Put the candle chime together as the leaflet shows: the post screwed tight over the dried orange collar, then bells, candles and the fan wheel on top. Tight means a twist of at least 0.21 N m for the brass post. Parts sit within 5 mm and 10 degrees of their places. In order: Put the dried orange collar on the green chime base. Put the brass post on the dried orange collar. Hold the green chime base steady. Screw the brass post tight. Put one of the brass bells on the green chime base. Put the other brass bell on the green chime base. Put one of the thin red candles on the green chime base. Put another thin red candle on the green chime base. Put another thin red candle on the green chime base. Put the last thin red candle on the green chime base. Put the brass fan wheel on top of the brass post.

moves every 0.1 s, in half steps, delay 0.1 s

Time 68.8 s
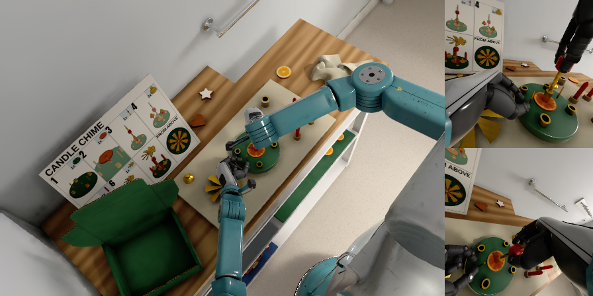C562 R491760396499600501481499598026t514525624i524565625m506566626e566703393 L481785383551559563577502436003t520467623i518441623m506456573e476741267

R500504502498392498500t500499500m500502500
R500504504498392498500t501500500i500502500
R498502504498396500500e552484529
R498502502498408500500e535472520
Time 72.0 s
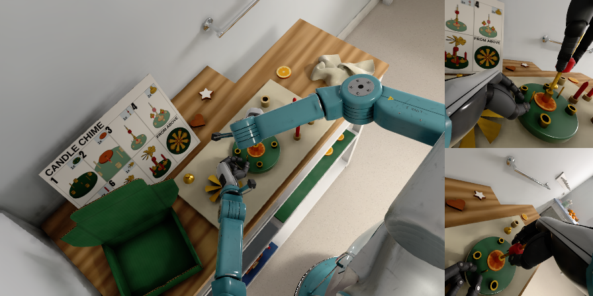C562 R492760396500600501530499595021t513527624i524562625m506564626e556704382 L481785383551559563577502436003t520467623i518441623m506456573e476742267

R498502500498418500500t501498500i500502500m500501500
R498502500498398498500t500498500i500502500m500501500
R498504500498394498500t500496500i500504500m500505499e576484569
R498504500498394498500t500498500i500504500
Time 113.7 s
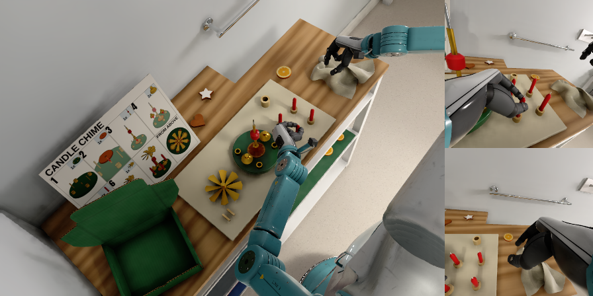C562 R552746442456588485468500595014t515526624i515567625m506543574e649691403 L525775407555559559573500432000t515464624i516442625m506457570e492741293

L498464496t501491497m500500497e482486501
L495446490500498500500e472480498
L488440475500496502500m500500497e465484486
L477446451500494500500e458494465
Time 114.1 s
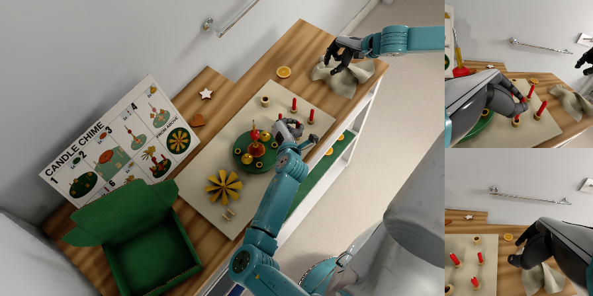C562 R552746442456588485468500595014t515526624i515567625m506543574e649691403 L524765404554559560574500433000t515464624i516442625m506456567e487738292

L466450432500492500500m500500497
L459454416500490500500
L456458411500490500500
L456462411500488500500m500499499e455492425
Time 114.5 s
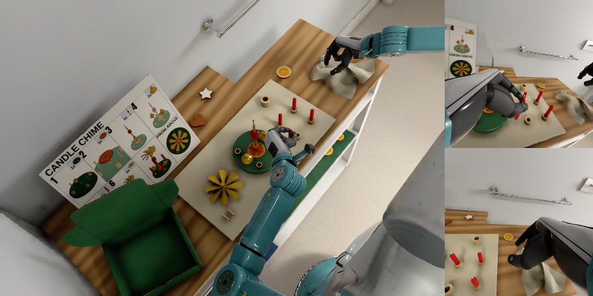C562 R552746442456588485468500595014t515526624i515567625m506543574e649691403 L517756390550559563578500438000t515464624i516442625m506456564e480739282

L449466427500488500500
L441472454500490500500
L429482488500490498500
L417490523500488500500
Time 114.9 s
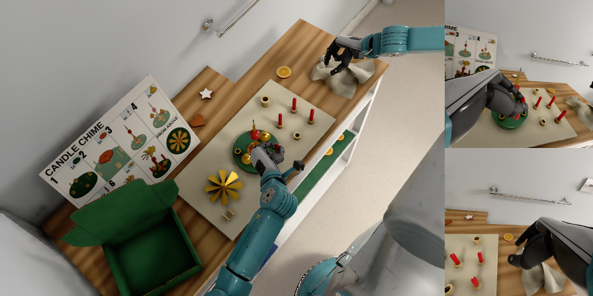C562 R552746442456588485468500595014t515526624i515567625m506543574e649691403 L505749377545559567583501444000t515464624i516442625m506455563e472736269

L411498546500488500500e485474517
L409500554500488500500e486472529
L415506551500488500500
L429516543500490500500
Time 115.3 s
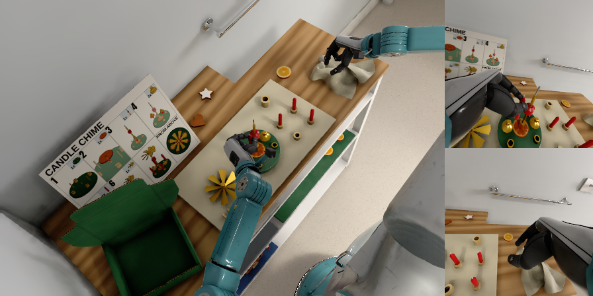C562 R552747442456588485468500595014t515526624i515567625m506543574e649691403 L486749387539559571588500452000t515464624i516442625m506455563e468731271

L450532531500492500500
L471550518500494500500
L488558507500494500500
L496554502
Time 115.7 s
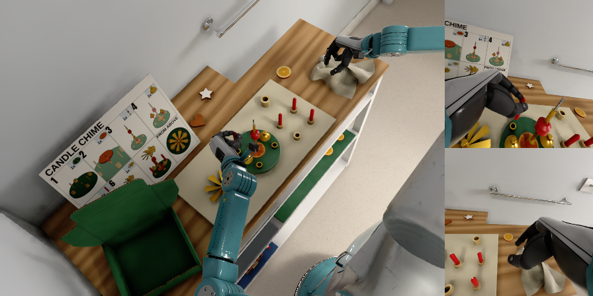C562 R552746442456588485468500595014t515526624i515567625m506543574e649691403 L477758393535559573590500457000t515464624i516442625m506455563e471733275

L500542500500496502500e514516499
L502528500
L502514500
hold
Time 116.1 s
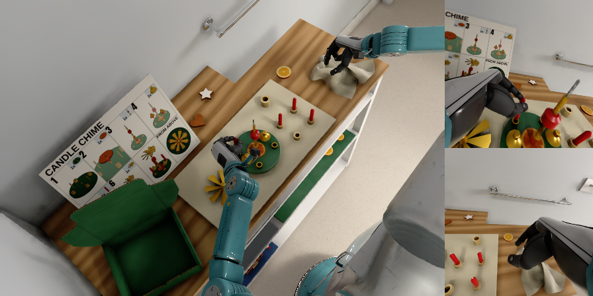C562 R552746442456588485468500595014t515526624i515567625m506543574e649691403 L477764393534559573591500458000t515464624i516442625m506455563e473736275

hold
hold
L500500500
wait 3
L500502498
L500506498
L500508500
L500510500
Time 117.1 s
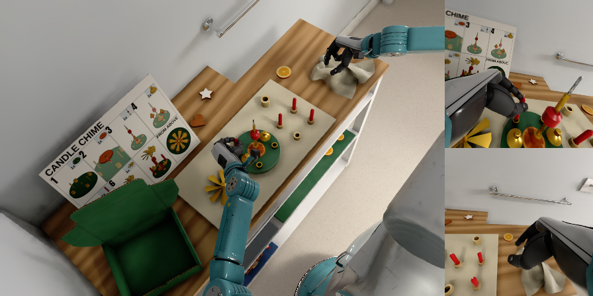C562 R552746442456588485468500595014t515526624i515567625m506543574e649691403 L477765392534559573591500458000t515464624i516442625m506455563e474737274

L500512500
L500512500
L500512500
L500512500
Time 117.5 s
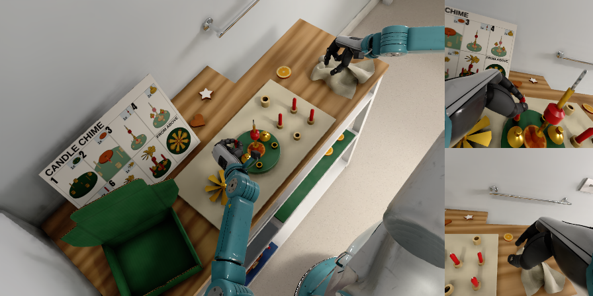C562 R552746442456588485468500595014t515526624i515567625m506543574e649691403 L477768392534559573591500458000t515464624i516442625m506455563e475738274

L500510500
L500508500
L500508500
L500506500
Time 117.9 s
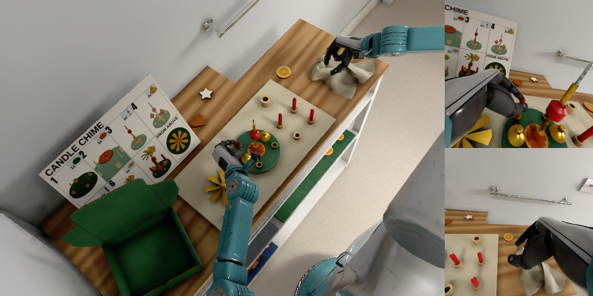C562 R552746442456588485468500595014t515526624i515567625m506543574e649691403 L477770392534559574591500458000t515464624i516442625m506455563e476738274

L500504500
L500504500
hold
hold
R500508494498504504500 Lt501496499i501505499
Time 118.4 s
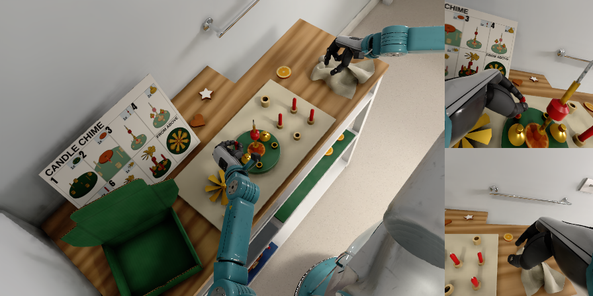C562 R552746442456588485468500595014t515526624i515567625m506543574e649691403 L477770392534559574591500458000t516464624i516442625m506455563e476739274

R497518486499508508500 Lt499500500i500501500
R496530472497514516500 Lt500501500i500499500
R493542458495518522500 L500500498t500499500i500500499
R495548452496520526500 L500496496t500500499i500499500
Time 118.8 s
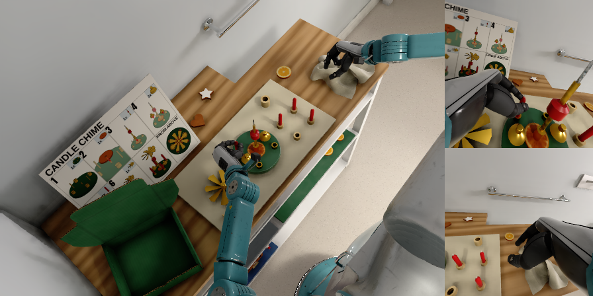C562 R551751438448584487476500597014t515526624i515567625m506543574e651694402 L477770392534559574591500458003t516466624i516441625m506455563e476739274

R493550450496520528500 L495490490t500501500i500499500
R493548450496520528500 L491484481t500508500i499492500m500500502
R493546452496520528500 L488478469t499509501i499491500
R494540460496518524500 L483478447m500501507
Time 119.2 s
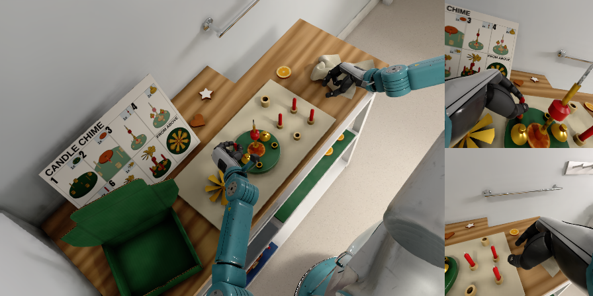C562 R549760429433574493488499599014t515526624i515567625m506543574e651699401 L476769390533559574591500458005t516467624i516439625m506455564e474738272

R494532468497514520500 L475480427t500503500i500497500m500501504e468482430
R495520478499510514500 L471482414t500501500m500503505e467476414
R497512486499506508500 L472484408m500501504e472474410
L475486417e479474417
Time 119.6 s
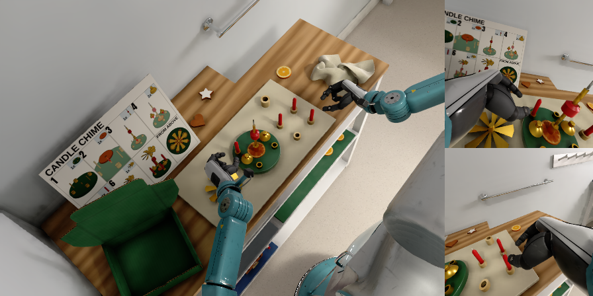C562 R548766423422563499499500600014t515526624i515567625m506543574e650705401 L471764376533559574591501459015t515474624i515432625m506457569e469735258

R500502498 L480490433e486474433
L485494455m500499502
L492496472
L497498488
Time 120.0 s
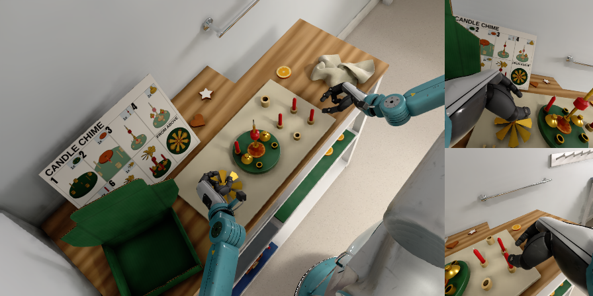C562 R547767422421562499500501600014t515526624i515567625m506543574e649706401 L467762361533559574591500458015t515475624i515432625m507457573e465729243

L498500496m500499501
hold
hold
hold
R498504500
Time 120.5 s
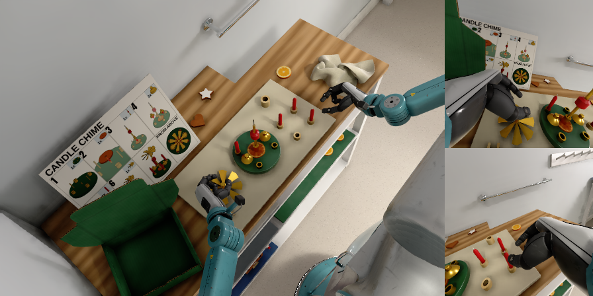C562 R547767422421562499499501600014t515526624i515567625m506543574e649706401 L467762360534559574591500458016t515475624i515432625m507456574e465729242

R494508500
R488514501502502500500
R482518499
R478520499
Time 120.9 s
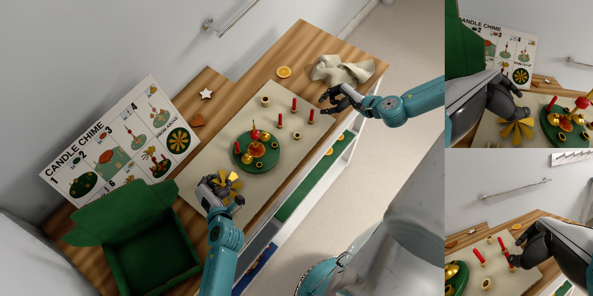C562 R545769422421562500500500600014t515526624i515567625m506543574e647709401 L467762360534559573591500458016t515475624i515432625m507456574e465729242

R478522499
R480522499
R482520499t500502500i500498500e486526497
R486514501t500504500i500495500e494524494
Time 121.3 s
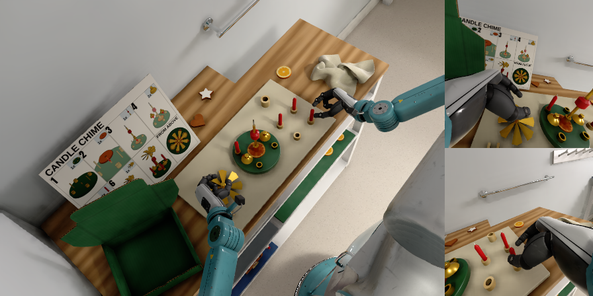C562 R541773422421562500500500600014t515526624i515567625m506543574e643712402 L467762360534559573591500458016t515475624i515432625m507456574e465729242

R492510500t500504500e496518494
R496504500t500504500i500495500
Rt500504500i500495500
Ri500495500
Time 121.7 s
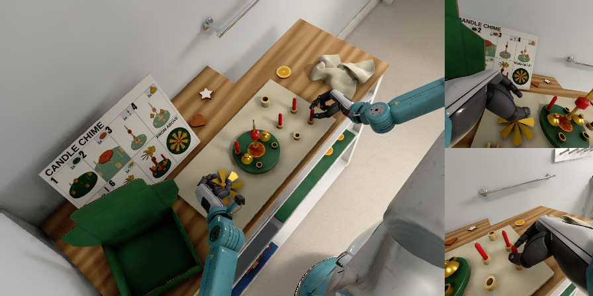C562 R539775422421562500500500600006t515531624i515561626m506543574e642716401 L467762360534559574591500458016t515475624i515432625m507456574e465729242

Rt500503500i501495500
Rt500504500i501495500
Rt500499500i500498500
Rt500504499i500495498m500500499
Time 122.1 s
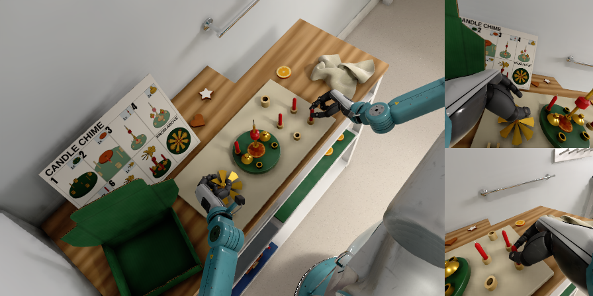C562 R539775422421562500500500600002t515533625i516558626m506543574e642716401 L467762360534559574591500458016t515475624i515432625m507456574e465729242

Rt501508497i501492496m500500497
Rt501511496i502491496
Rm500500497
Rt501510497i502491497m500500497
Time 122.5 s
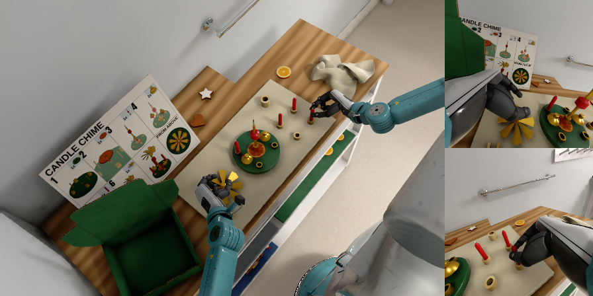C562 R540775422421562500500500600001t515534624i516556625m506543572e642716401 L467762360534559574591500458016t515475624i515432625m507456574e465729242

Rm500500497
Rm500500497
R500494500
R500482500m500500497
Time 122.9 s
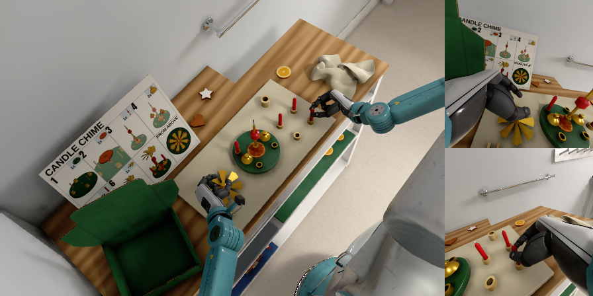C562 R540775422421562500500500600000t515535624i517556625m506544568e642716401 L467762360534559574591500458016t515475624i515432625m507456574e465729242

R498464500
R492446499
R478434495m500500497
R459428491500498500500
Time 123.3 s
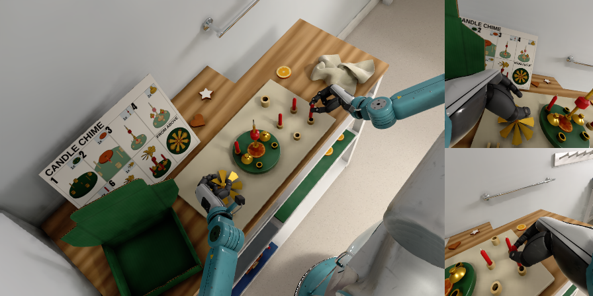C562 R538766422421562501501500600000t515535624i517556625m506544566e643713401 L467762360534559574591500458016t515475624i515432625m507456574e465729242

R439428486
R427428485500498500500m500501499e441494524
R421436483500498500500e429496522
R419450481500496500500e425502519
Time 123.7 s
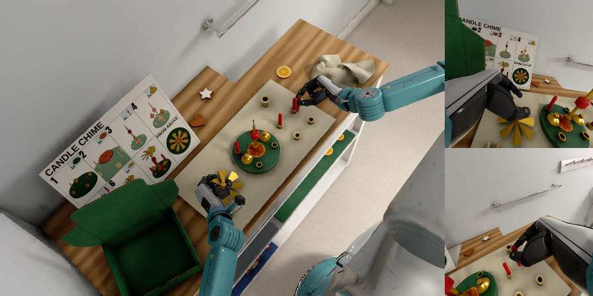C562 R523750418421562499499500600001t515535624i517556625m506544563e632711406 L467762360534559573591500458016t515475624i515432625m507456574e465729242

R419478481e421514511
R417512481500498500500e418526501
R417540481e417536491
R419558481500498502500e419542483
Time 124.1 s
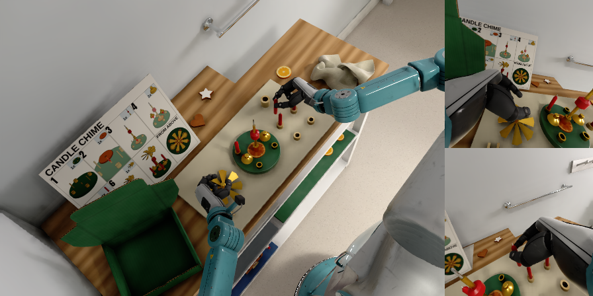C562 R508749415422562498497500600001t515535624i517556625m506545563e619713407 L466762360534559574591500458016t515475624i515432625m507456574e465729242

R427562483e429540478
R439556486500498500500
R459544491t502509498
R478530495502498500500
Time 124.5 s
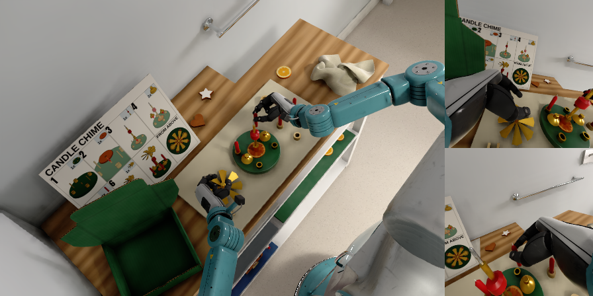C562 R493761411421562496496500600001t515535624i517556625m506545563e603721403 L466762360534559573591500458016t515475624i515432625m507456574e465729242

R492520499
R498512498
R500508500
hold
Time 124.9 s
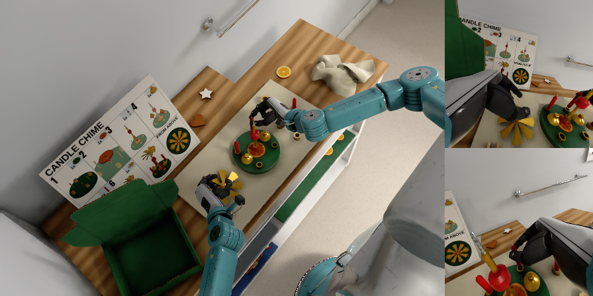C562 R491765411421562496495499600001t516535624i517557625m506545563e600724401 L467762360534559573591500458016t515475624i515432625m507456574e465729242

hold
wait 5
R500502500498500498500
R500502498494500496500
R500504498494500496500
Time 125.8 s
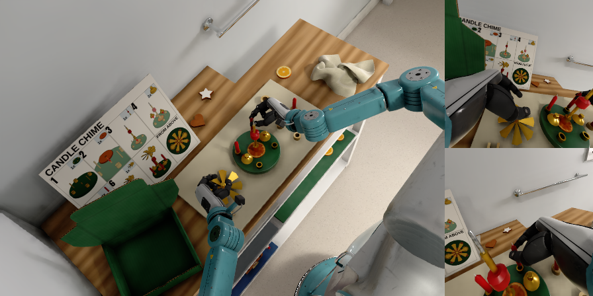C562 R491765411422562496495501600001t516535624i517557625m506545563e600724401 L467762360534559574591500458016t515475624i515432625m507456574e465729242

R500506500
R500510500
R500512500
R500512500
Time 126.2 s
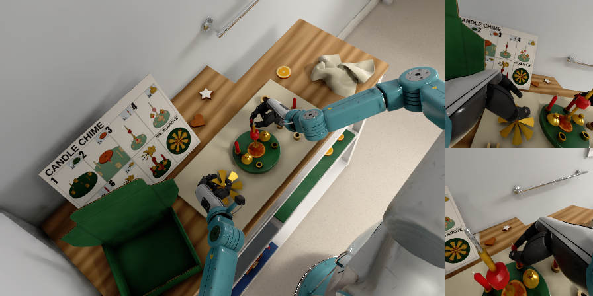C562 R492767410423563494495503600001t516535624i517557625m506545563e600724401 L467762360534559573591500458016t515475624i515432625m507456574e465729242

R500512500
R500512500
R500512500
R500508500
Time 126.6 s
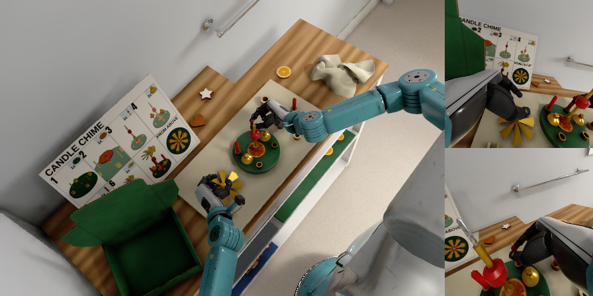C562 R492769410423563494495503600001t516535624i517557625m506545563e600725400 L467762360534559573591500458016t515475624i515432625m507456574e465729242

R500506500
R500504500
R500504500e496496502
R500504500
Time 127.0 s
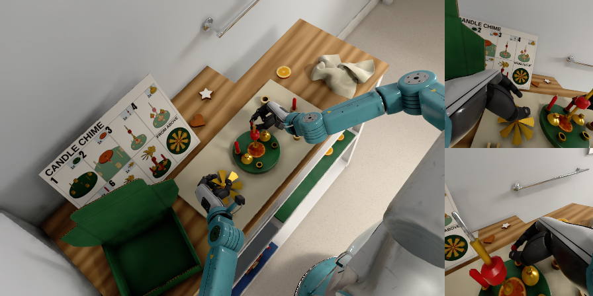C562 R491770410423563494495503600001t516535624i517557625m506545563e600726400 L467762360534559574591500458016t515475624i515432625m507456574e465729242

hold
hold
Rt501505499i500495499
Rt499500500i499500500
Rt500499500i500501500
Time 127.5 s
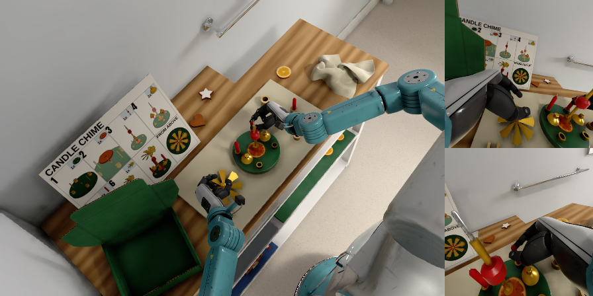C562 R491771410423563495495503600002t517534624i517557625m506545563e599725400 L467762360534559574591500458016t515475624i515432625m507456574e465729242

Rt500498500i500502500
Rt500498500i500502500
Rt500497500i500503500
Rt499495500i499507500m500500503
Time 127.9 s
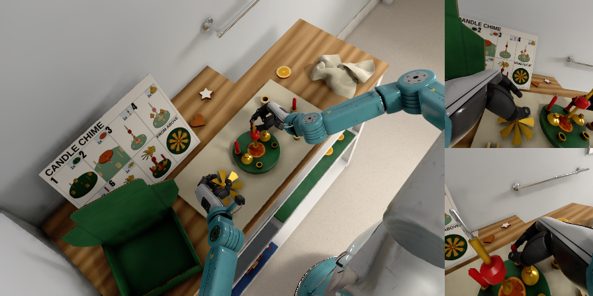C562 R492771410423563494495503600005t516532624i517559625m506545563e599726400 L467762360534559574591500458016t515475624i515432625m507456574e465729242

Rm500500505
Rm500497506
Rm500499506
Rm500501504
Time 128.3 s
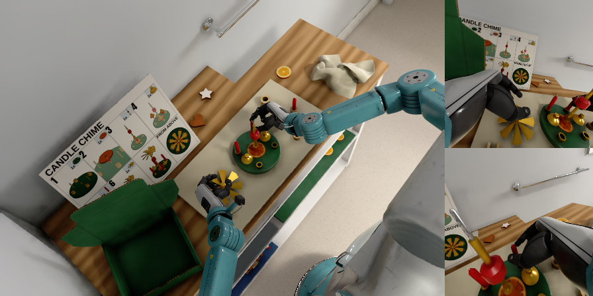C562 R492771410423563494495503600012t516527624i516566626m506543568e599726400 L467762360534559574591500458016t515475624i515432625m507456574e465729242

R500498500m500501504
R504494500t500499500i500501500
R510488501m500500502
R520480501m500500502
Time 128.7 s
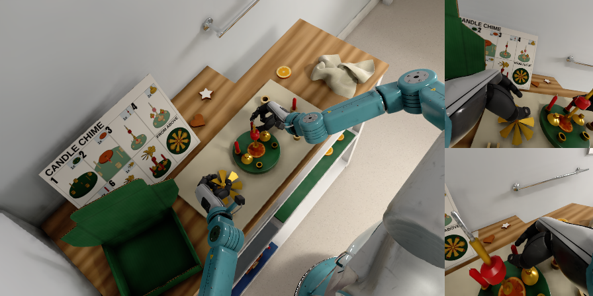C562 R492770410423563494495503600013t515527624i516566626m506543573e600725400 L467762360534559574591500458016t515475624i515432625m507456574e465729242

R530470502500500498500
R545468507500502494500
R555474513499506488500
R563484518501510482500e537470518
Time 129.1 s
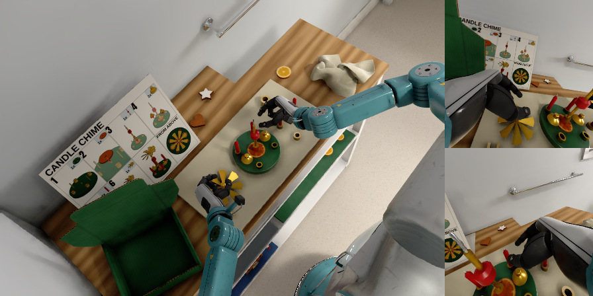C562 R500764412424565495497503600014t515527624i516567626m506543574e606722403 L467762360534559574591500458016t515475624i515432625m507456574e465729242

R570496524503514478500e533470516
R568504526502514476500
R558506522501512478500i499500500
R543504515501510482500
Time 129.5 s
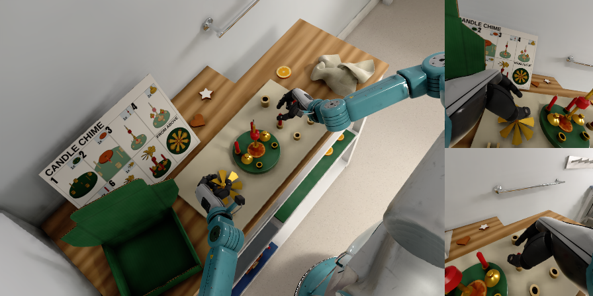C562 R514764417435576503506501600014t515527624i516567626m506543574e613717406 L467762360534559574591500458016t515475624i515432625m507456574e465729242

R527502510501506488500
R514502507
R506500504500502498500
R502500500
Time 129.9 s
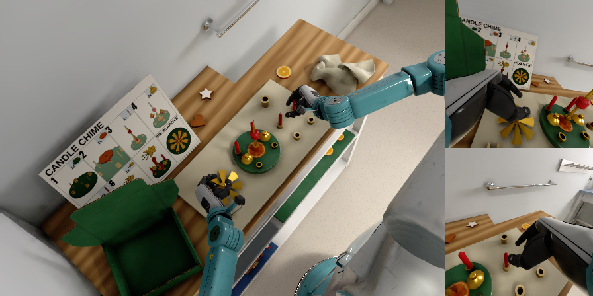C562 R520765419441581506510500600014t515527624i515567626m506543574e615716407 L467762360534559574591500458016t515475624i515432625m507456574e465729242

hold
hold
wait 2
R496504500
R494508500
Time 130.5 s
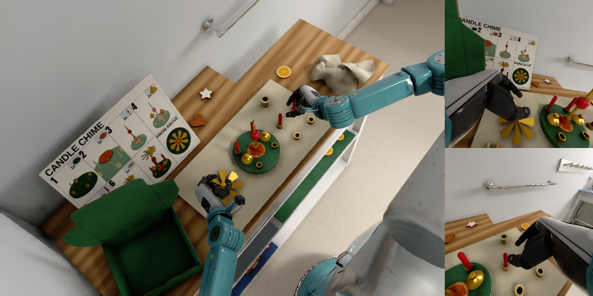C562 R520765419441581506511500599014t515527624i515567626m506543574e615716407 L467762360534559574591500458016t515475624i515432625m507456574e465729242

R490516501
R488524501
R484526501
R484526501500498498500
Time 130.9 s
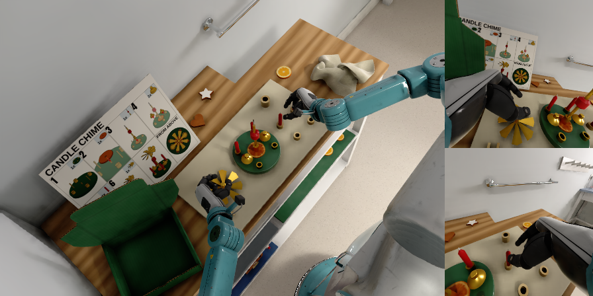C562 R517769419441581506511500599014t515527624i515567626m506543574e613717406 L467762360534559573591500458016t515475624i515432625m507456574e465729242

R484526501e482506497
R486524501t500503500i500496500
R490518503t500505500i501494500
R494512500i501494500
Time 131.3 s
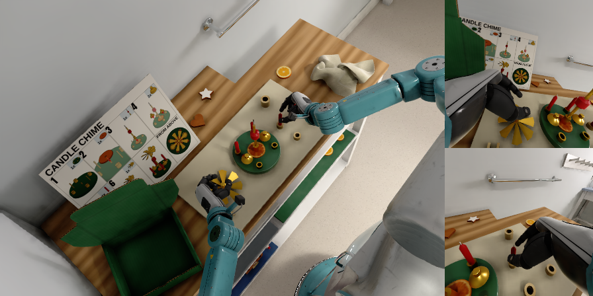C562 R514774419442581505510501600012t515528624i515566626m506543574e610719405 L467762360534559573591500458016t515475624i515432625m507456574e465729242

Rt500504500i501494500
Rt499504500i500494500
Rt499504500i500494500
Rt500504500i501494500
